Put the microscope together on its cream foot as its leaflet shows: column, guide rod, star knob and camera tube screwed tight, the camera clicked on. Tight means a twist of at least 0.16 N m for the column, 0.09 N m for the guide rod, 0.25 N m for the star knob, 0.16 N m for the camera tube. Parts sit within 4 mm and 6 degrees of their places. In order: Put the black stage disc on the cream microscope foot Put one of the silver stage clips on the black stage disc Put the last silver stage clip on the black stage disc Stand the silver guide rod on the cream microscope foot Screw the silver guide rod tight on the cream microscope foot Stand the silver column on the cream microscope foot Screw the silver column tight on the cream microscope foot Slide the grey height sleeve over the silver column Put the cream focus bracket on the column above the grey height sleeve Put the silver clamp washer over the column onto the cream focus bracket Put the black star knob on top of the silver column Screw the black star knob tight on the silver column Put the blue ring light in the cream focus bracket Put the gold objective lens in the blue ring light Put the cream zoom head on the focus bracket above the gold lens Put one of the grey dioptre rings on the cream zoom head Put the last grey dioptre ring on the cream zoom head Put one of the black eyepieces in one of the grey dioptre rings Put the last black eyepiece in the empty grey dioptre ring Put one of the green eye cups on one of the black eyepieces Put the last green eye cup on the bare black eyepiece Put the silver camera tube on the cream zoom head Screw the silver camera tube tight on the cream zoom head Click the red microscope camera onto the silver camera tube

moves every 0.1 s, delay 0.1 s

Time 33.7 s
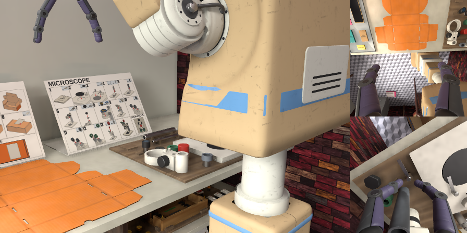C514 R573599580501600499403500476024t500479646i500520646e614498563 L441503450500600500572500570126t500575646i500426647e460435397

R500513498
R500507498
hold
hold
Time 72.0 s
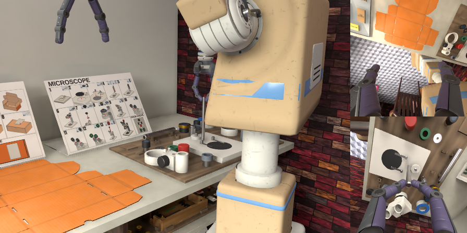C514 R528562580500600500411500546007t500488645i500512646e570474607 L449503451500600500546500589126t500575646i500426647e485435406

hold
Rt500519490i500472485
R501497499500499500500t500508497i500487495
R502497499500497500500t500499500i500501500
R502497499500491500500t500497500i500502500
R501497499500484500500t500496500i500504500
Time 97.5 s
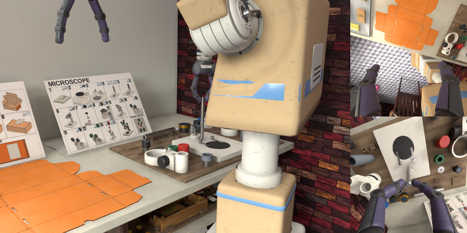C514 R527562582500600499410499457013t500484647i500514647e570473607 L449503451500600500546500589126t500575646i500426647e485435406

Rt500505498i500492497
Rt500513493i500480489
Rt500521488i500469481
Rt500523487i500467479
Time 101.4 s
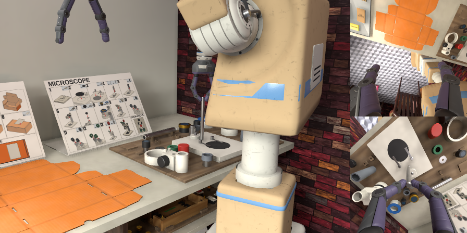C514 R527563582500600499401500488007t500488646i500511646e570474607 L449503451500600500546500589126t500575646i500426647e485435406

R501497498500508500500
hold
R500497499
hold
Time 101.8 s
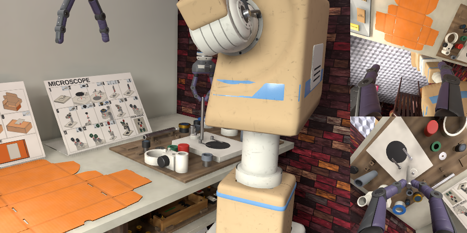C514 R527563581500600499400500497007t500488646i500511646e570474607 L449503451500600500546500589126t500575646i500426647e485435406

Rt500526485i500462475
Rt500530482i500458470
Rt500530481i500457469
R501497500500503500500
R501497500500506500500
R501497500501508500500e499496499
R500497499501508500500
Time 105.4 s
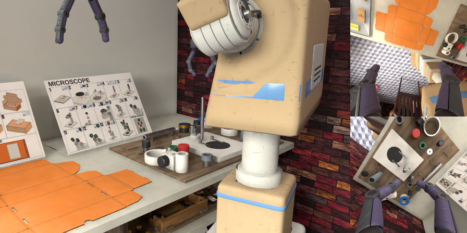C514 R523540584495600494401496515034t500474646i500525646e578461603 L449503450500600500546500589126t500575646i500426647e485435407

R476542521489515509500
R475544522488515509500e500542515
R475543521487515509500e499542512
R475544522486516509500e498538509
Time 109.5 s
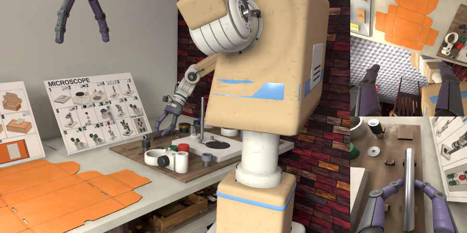C514 R484605603454577455430500571019t500482646i500518646e556517602 L449503451500600500546500589126t500575646i500426647e485435406

Rt500527486
Ri500463479
R501497500
R501495500
R501488499
R501479498
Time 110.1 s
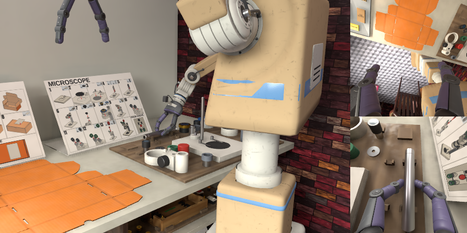C514 R484604603454577455430500571018t500483646i500518646e556517602 L449503451500600500546500589126t500575646i500426647e485435406

R501471498501499501500
R502468499501497502500
R503473498504491504500
R505481497506485506500
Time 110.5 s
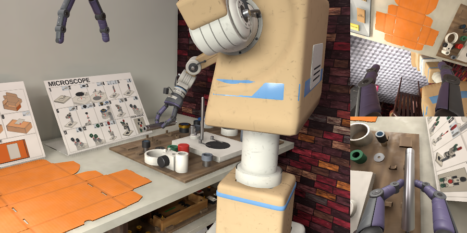C514 R485594603454577455428498569018t500483646i500518646e560511606 L449503451500600500546500589126t500575646i500426647e485435406

R506487496509479509500
R508488496511474511500e495487500
R508488495511471513500e493487499
R508488495511471513500
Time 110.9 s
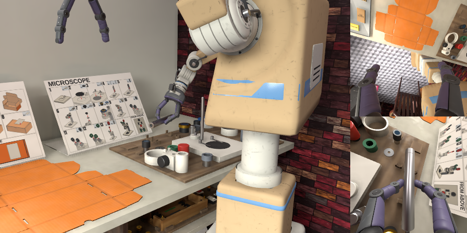C514 R487590602458577451412479542018t500483646i500518646e560505607 L449503451500600500546500589126t500575646i500426647e485435406

R509489496511471514500
R509489496511470514500e494496498
R509489496510471515500e496499499
R508489495509471515500e495499497
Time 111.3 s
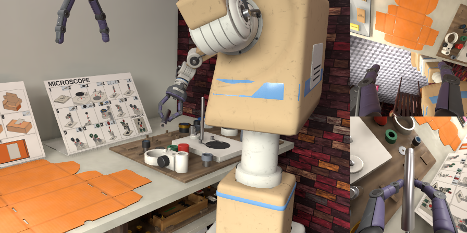C514 R490587601464577447410457499018t500483646i500518646e559501607 L449503451500600500546500589126t500575646i500426647e485435406

R508488495509471515500
R508488495509471516500
R509488495508471516500
R509489496507471516500e492499496
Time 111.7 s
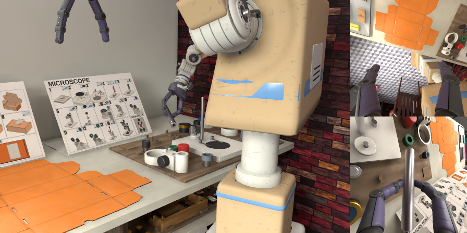C514 R494583599470576443430441459018t500483646i500517646e559499607 L449503451500600500546500589126t500575646i500426647e485435406

R508489495507471517500
R507489495506471518500
R507490496506471518500
R506490497505471519500e488501496
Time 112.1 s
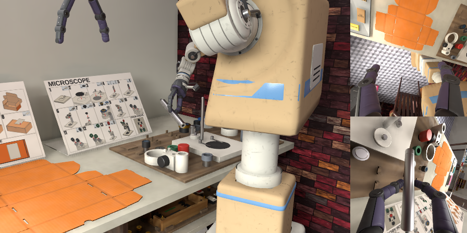C514 R497580598476575438468434432018t500483646i500517646e558497606 L449503451500600500546500589126t500575646i500426647e485435406

R505491498505472519500
R503491498504472519500
R501492499504471519500
R501492500503472520500
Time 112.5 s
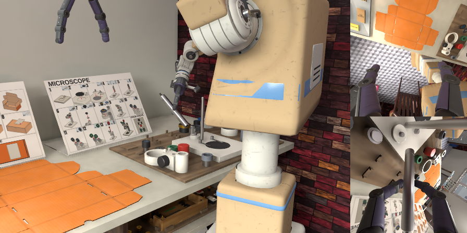C514 R498578598481573434515436425018t500483646i500517646e555496605 L449503451500600500546500589126t500575646i500426647e485435406

R503492499503472521500
R507492497502473521500
R512491495502473521500
R518491493501474521500
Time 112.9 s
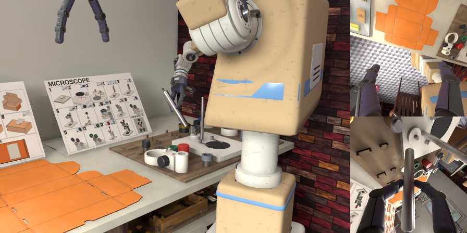C514 R500576597487570430561450438018t500483646i500517646e552496603 L449503451500600500546500589126t500575646i500426647e485435406

R524490490500474522500
R528490488500474522500
R530490488500474522500
R531490487499475521500
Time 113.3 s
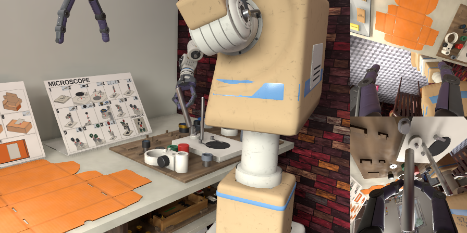C514 R510573594492568427591474467018t500483646i500518646e557492606 L449503451500600500546500589126t500575646i500426647e485435406

R526492488499479518500
R522495490499483514500
R514503494499490509500
R508509496499494505500e495513500
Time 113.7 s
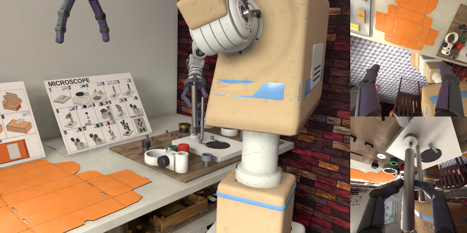C514 R520571590497565424600497493018t500483646i500518646e563488608 L449503451500600500546500589126t500575646i500426647e485435406

R504508497
hold
hold
hold
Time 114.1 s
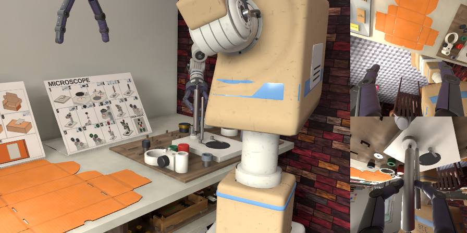C514 R521575589497565424600500497018t500483646i500518646e562492608 L449503451500600500546500589126t500575646i500426647e485435406

hold
R500497499
R499499499
R499501499
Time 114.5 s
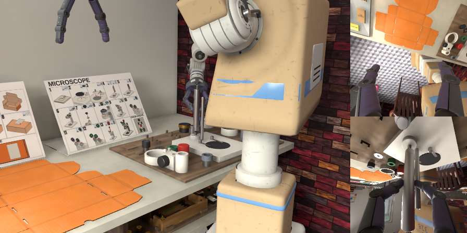C514 R521575590497565424600500496018t500483646i500518646e562492608 L449503451500600500546500589126t500575646i500426647e485435406

R500502499
R500502499
R501502498
R501502498e493510498
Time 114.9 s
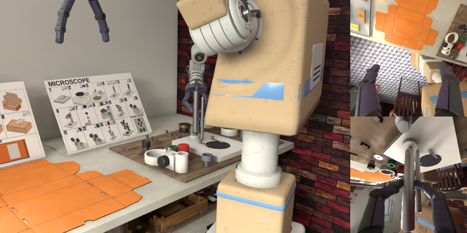C514 R520577590497565424600500497018t500483646i500518646e561493608 L449503451500600500546500589126t500575646i500426647e485435406

R501502499e493509498
R500502499e493507498
hold
R501498499501500500500
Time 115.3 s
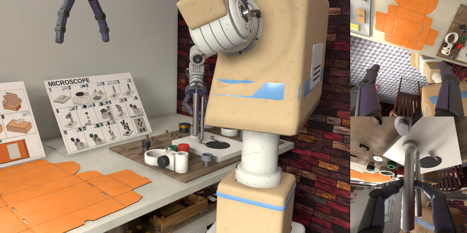C514 R520579589497564424600500497018t500483646i500518646e560496607 L449503451500600500546500589126t500575646i500426647e485435406

R501497499
R501497499500500500500
hold
hold
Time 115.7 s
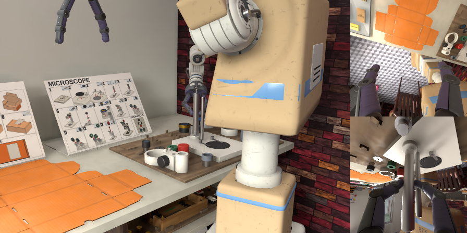C514 R520579589497565424600500497018t500483646i500518646e560496607 L449503451500600500546500589126t500575646i500426647e485435406

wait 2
R501498499t500517493i500477490
Rt500503499i500496499
Rt500498500i500501500
Rt500496500i500503500
Rt500492500i500507500
Rt500491500i500509500
Rt500494500i500506500
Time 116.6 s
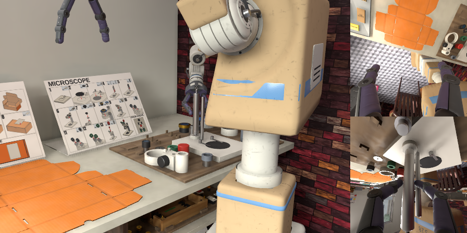C514 R520579590497565424600500497027t500478646i500522646e560496607 L449503451500600500546500589126t500575646i500426647e485435406

hold
R501498499
hold
R500496499502500500500
R500491498505500500500
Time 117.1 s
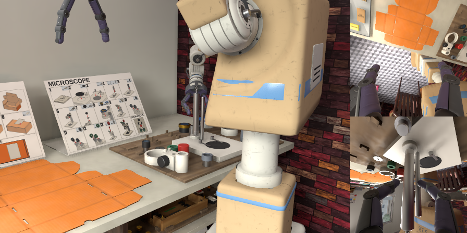C514 R521579590497565424600500497039t500472646i500528647e560496607 L449503451500600500546500589126t500575646i500426647e485435406

R501485497509500500500
R501479497512500499500e514481505
R501476496515500499500e517483503
R502475496516499499500e517484503
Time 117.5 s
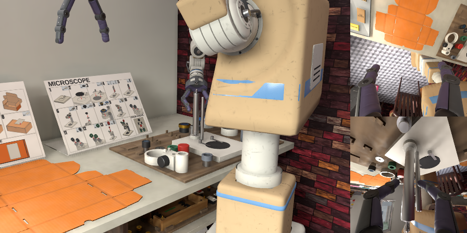C514 R520574590497573431600500496039t500472646i500528647e565490609 L449503451500600500546500589126t500575646i500426647e485435406

R502476497516498500500
R501479497514494502500
R500484497512490505500
R500489497510484508500
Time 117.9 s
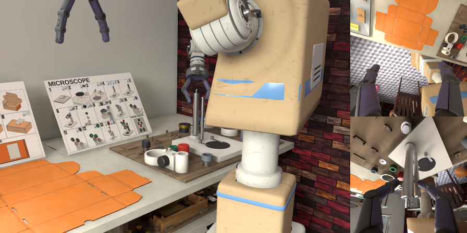C514 R521565589498586449600502500039t500472646i500528647e572483610 L449503451500600500546500589126t500575646i500426647e485435406

R501492497509479510500
R501493497508476510500
R501493497508476510500
R501493498508476509500
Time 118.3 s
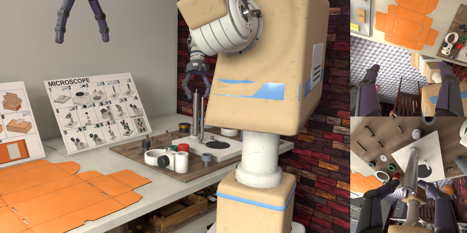C514 R521562589499592460595513527039t500472646i500528647e574479609 L449503451500600500546500589126t500575646i500426647e485435406

R501493498509475509500
R501493498509474508500
R500493497509475507500
R500493498509475506500e493487494
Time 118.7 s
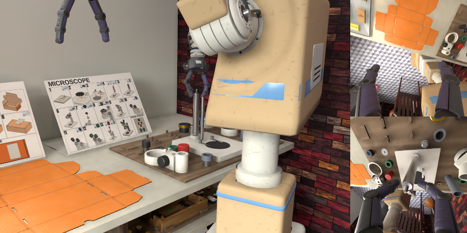C514 R521560589499596471578519560039t500472646i500528647e574475608 L449503451500600500546500589126t500575646i500426647e485435406

R501493498509474505500e493486494
R501493498509474505500e494487494
R501493497508474504500
R501494497508474503500
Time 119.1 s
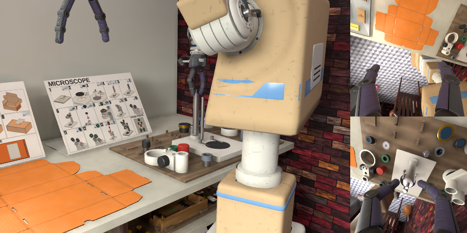C514 R521558589499599483550515585039t500472646i500528647e573470606 L449503451500600500546500589126t500575646i500426647e485435406

R500493498508474502500
R501493498508474502500
R501494498508475501500
R501497498506477501500
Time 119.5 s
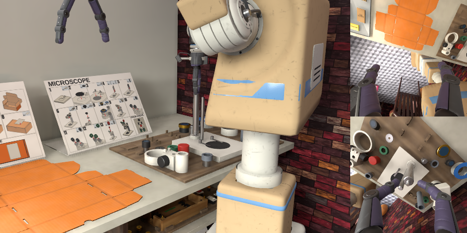C514 R521556589500600494514506599039t500472646i500528647e571466604 L449503451500600500546500589126t500575646i500426647e485435406

R500500499504479500500
R501503499502481500500
R501504499501482500500
R501504499500484500500
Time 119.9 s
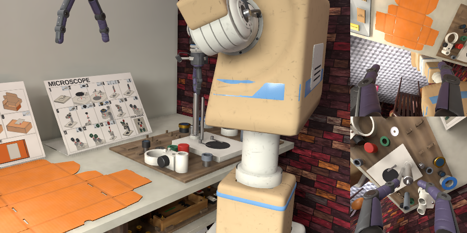C514 R521556589500600501484499599039t500472646i500528647e569465603 L449503451500600500546500589126t500575646i500426647e485435406

R501503499500488500500
hold
hold
R501498499500500500500
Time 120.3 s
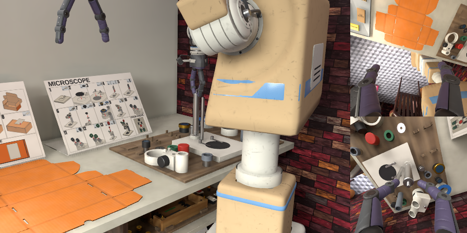C514 R521558589500600501467499594039t500472646i500528647e568466603 L449503451500600500546500589126t500575646i500426647e485435406

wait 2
R500500499t500505500i500495500
R499501498500501500500
R499500498500506500500t500505500i500495500
R500499499500513500500t500505500i500495500e498499499
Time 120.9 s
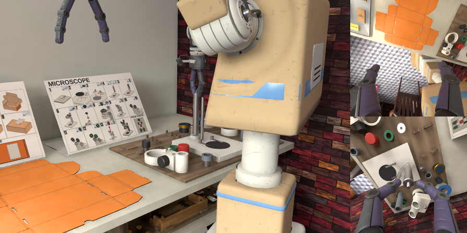C514 R520558588500600500468500595031t500476646i500524647e568466603 L449503451500600500546500589126t500575646i500426647e485435406

R501499499500524500500t500505500i500495500
R501499499500536501500t500505500i500495500
R501499499500547501500t500501500i500495500
R501499499500555500500t500506498i500491497e498503501
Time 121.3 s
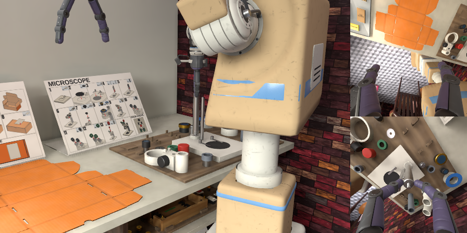C514 R520558588500600500507500600022t500481647i500520647e568466603 L449503451500600500546500589126t500575646i500426647e485435406

R501499499500557500500t500518492i500475488
R501498499500559500500t500528486i500462478
R501498499500559501500t500530484i500459475
R501498499500560501500t500530484i500459475e500502501
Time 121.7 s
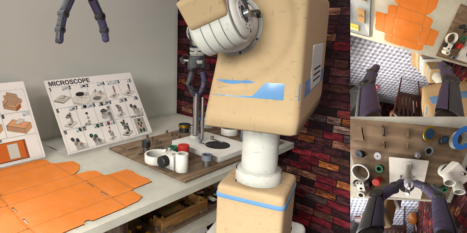C514 R520559588500600500577500564018t500483646i500517646e568468604 L449503451500600500546500589126t500575646i500426647e485435406

R501497499500558500500
R501497498500558500500
R501497498500559500500
R501497498500560500500
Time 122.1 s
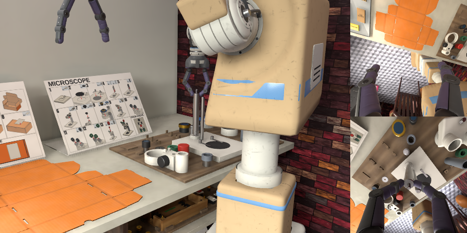C514 R520559589500600500599500487018t500483646i500517646e568470605 L449503451500600500546500589126t500575646i500426647e485435406

R500497498500559500500e497502500
R500497498500559500500
R500497498500559500500
R500497498500559501500e498498498
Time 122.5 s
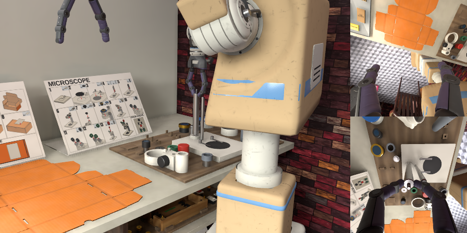C514 R521559589500600500557500418018t500483646i500517646e568471605 L449503451500600500546500589126t500575646i500426647e485435406

R500497498500560501500e498493496
R500497498500559500500
R500497499500558500500
R500497499500560500500
